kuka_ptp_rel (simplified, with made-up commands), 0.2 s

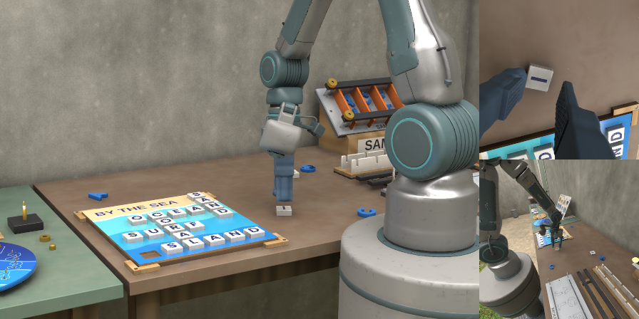R joints 3 17 134 11 38 -62, 366 9 46, -14 12 -98, -75 63 19, 37. Torso joints 96. Base. Camera -692 1090 528, 71 -65 -26, -67 -74 0

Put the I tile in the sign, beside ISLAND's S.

PTP_REL {A1 0.93, A2 0.42, A3 -0.37, A4 0.08, A5 -0.05, A6 -0.01}
